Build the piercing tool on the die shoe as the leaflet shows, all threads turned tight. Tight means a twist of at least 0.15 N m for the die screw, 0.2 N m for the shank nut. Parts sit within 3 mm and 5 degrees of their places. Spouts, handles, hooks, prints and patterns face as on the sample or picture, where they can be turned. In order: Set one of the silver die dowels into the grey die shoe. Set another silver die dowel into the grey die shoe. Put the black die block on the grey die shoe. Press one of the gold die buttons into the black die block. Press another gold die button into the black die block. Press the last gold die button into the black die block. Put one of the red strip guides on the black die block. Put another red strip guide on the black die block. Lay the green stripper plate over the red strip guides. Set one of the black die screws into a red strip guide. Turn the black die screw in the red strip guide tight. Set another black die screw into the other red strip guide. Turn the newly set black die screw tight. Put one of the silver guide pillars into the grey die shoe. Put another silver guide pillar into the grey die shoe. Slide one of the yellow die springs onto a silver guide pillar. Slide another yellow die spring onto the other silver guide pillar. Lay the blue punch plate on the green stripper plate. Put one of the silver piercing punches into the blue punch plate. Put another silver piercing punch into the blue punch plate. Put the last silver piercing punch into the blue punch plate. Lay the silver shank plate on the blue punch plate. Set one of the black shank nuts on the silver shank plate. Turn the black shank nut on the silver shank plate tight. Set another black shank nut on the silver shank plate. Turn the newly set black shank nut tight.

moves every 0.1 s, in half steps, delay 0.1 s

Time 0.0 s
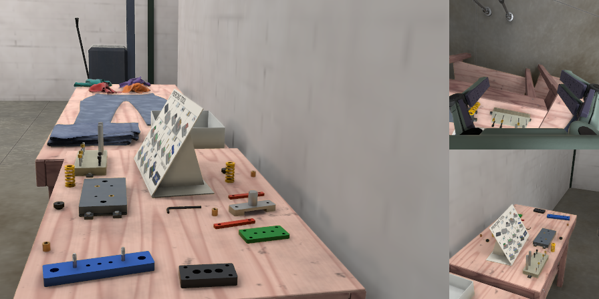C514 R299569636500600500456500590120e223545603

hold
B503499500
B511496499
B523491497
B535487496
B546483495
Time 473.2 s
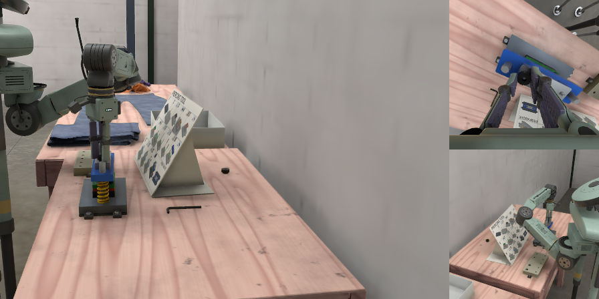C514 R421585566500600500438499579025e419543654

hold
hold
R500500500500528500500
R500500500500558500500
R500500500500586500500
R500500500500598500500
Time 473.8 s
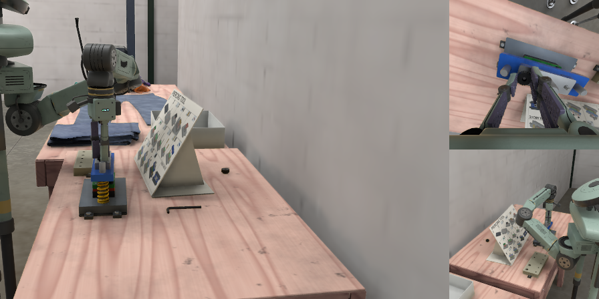C514 R421585566500600501461499592025e419545654

R500500500500582500500e508522496
R500500500500558500500
R500500500500542500500
R500500500499538502500
R500500500499538502500
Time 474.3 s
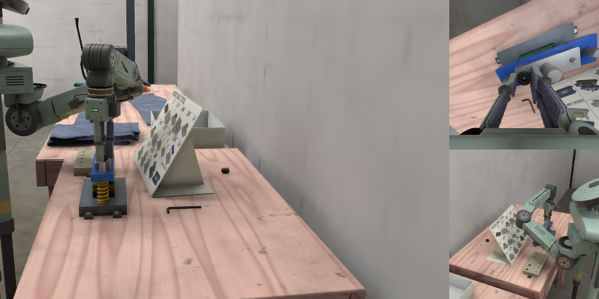C514 R421585566500600501520499598025e422550652

R500500500500542500500
R500500500500568500500e504510498
R500500500500596500500e499496504
R500500500500612500500e498494506
R500500500500614500500e500502503
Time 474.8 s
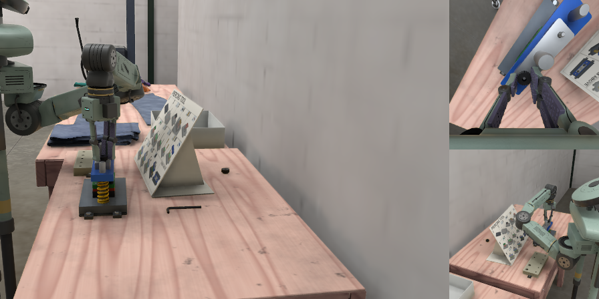C514 R421585566500600500572500569025e422552652

R500500500500616500500e499498504
R500500500500478500500e500498500
hold
hold
hold
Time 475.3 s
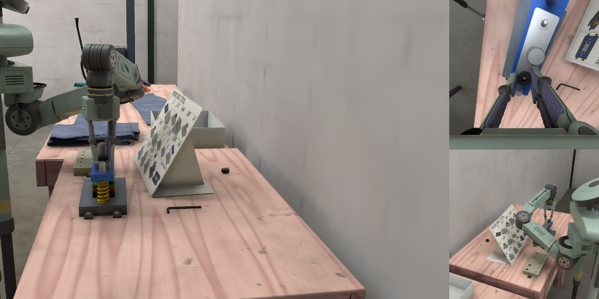C514 R421585566500600500585500552024e422552652

hold
R500500500500508500500
R500500500500516500500
R500500500500518500500
R500500500500516500500
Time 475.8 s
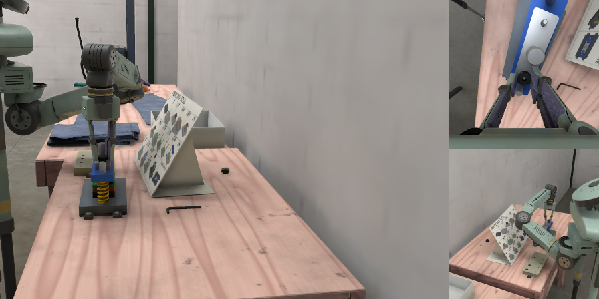C514 R421585566500600500588500547024e422553652

R500500500500510500500
hold
hold
R500500500500506500500
R500500500500510500500
R500500500500512500500
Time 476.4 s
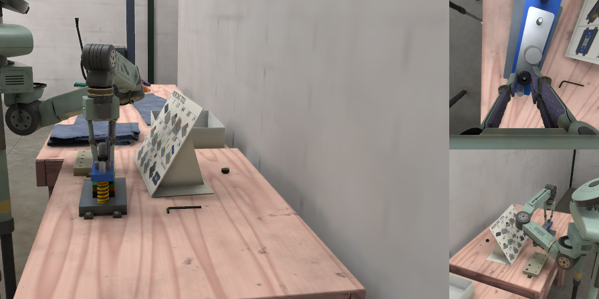C514 R421585566500600500591500541024e423553651

R500500500500510500500
hold
hold
R500500500500504500500
R500500500500508500500
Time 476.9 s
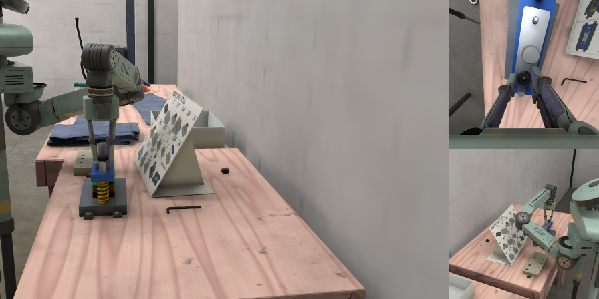C514 R421585566500600500593500536024e423554651

R500500500500510500500e498494503
R500500500500508500500e494484508
hold
hold
hold
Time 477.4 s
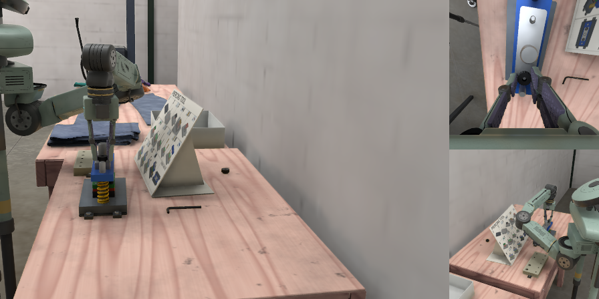C514 R421585566500600500595500531024e422552652

R500500500500506500500
R500500500500508500500
R500500500500508500500
R500500500500508500500
hold
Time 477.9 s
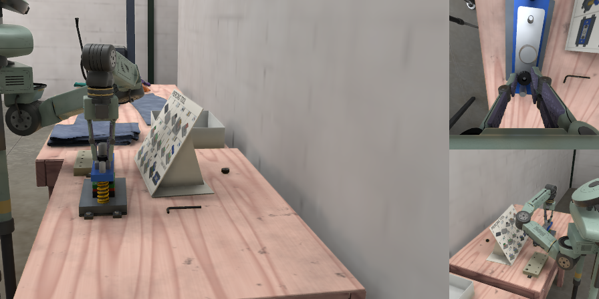C514 R421585566500600500596500528024e422552652

hold
R500500500500502500510
R500500500500502500506
hold
hold
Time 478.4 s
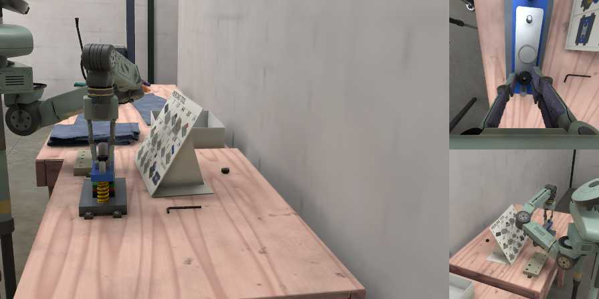C514 R421585566500600500596500526028e422552652

R500498500500502500510
R500484500500508500500
R500466500500514500500
R491454499500518500500
R484452498500516500500
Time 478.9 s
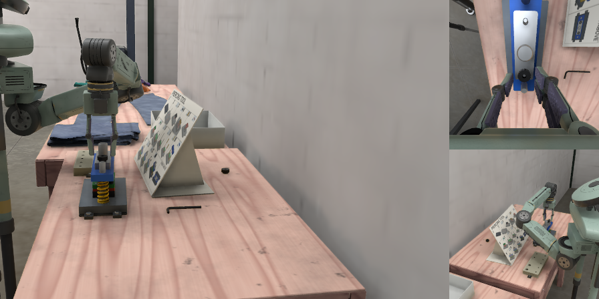C514 R421581566500600500598500519041e422551651

R486456510
R493462527500500500500e493478520
R502472546500488500500e495480541
R508478555500478500500
R510482561500470500500
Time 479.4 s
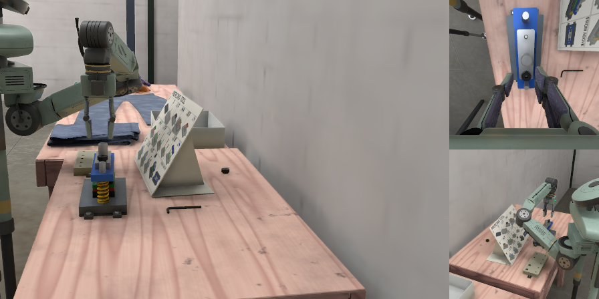C514 R419571572500600500598500519041e420546654

R514484564500464500500
R512486563502462501500
R513488561502462501500
R514490559500462500500
R514492559500462500500e485488558
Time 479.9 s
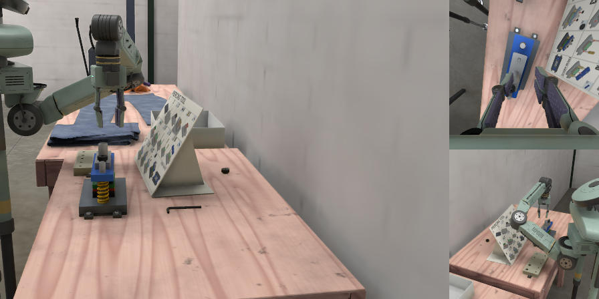C514 R422567588500600500587500549041e419544669

R515494558502462501500e484488557
R514494556502464501500e484490553
R515496555500464500500e483494552
R515496558500462500500
R516496563502462501500
